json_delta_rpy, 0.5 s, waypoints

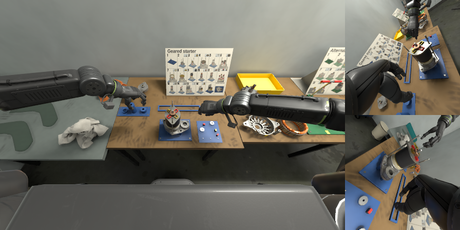R 461 -163 130, 33 -4 -94, 20 98 3, 8, tips 13 24 104, 13 54 106, 5 37 62, -8 34 56, -18 33 50. L 449 158 217, 0 -1 -100, -57 82 -1, 39, tips 13 -14 104, 20 -65 105, 5 -66 105, -8 -34 56, -18 -33 50. Base. Head 0 56. Camera 124 0 625, 56 0 -83, 0 -100 0

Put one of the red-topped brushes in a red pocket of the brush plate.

{"right": {"position": {"x": -62.0, "y": -88.9, "z": -68.5}, "rotation": {"roll": -2.0, "pitch": -0.8, "yaw": -34.9}, "thumb": {"thumb_x": 0.4, "thumb_y": 0.2, "thumb_z": 0.0}, "index": {"index_x": -0.1, "index_y": -0.1, "index_z": 0.0}, "middle": {"middle_x": 0.0, "middle_y": 0.0, "middle_z": 0.1}, "ring": {"ring_x": 0.0, "ring_y": 0.0, "ring_z": 0.1}, "little": {"little_x": 0.2, "little_y": 0.0, "little_z": -0.2}}, "left": {"position": {"x": -0.1, "y": -0.1, "z": -0.2}, "thumb": {"thumb_x": -0.2, "thumb_y": 0.5, "thumb_z": 0.0}, "index": {"index_x": 0.0, "index_y": -0.2, "index_z": 0.0}, "middle": {"middle_x": 0.0, "middle_y": -0.1, "middle_z": 0.0}, "ring": {"ring_x": 0.0, "ring_y": -0.4, "ring_z": -0.5}, "little": {"little_x": 0.7, "little_y": -0.2, "little_z": -0.4}}, "base": {"forward": 0.1, "left": 0.0, "turn_left": 0.0}, "head": {"pan": 0.0, "tilt": -0.1}}
